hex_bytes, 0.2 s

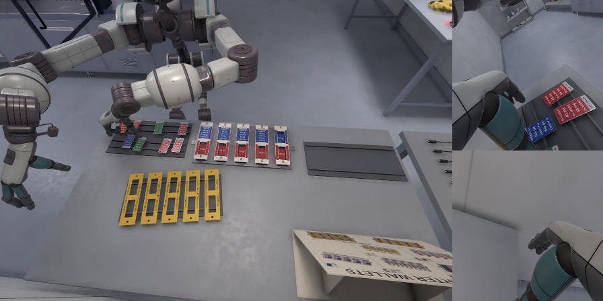R -595 601 290, 0 100 0, -44 0 -90, 119, tips 21 -14 152, 30 130 154, 6 130 155. L -465 691 573, 0 100 0, 100 0 -8, 76, tips 21 8 154, 21 -123 155, 9 -54 93. Base. Camera 761, -2 82 57, 100 3 0

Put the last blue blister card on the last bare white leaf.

8008008008008008000008008008008008008008008008007FA80282480080080077E8007AD80280485A7FC800800800800800800
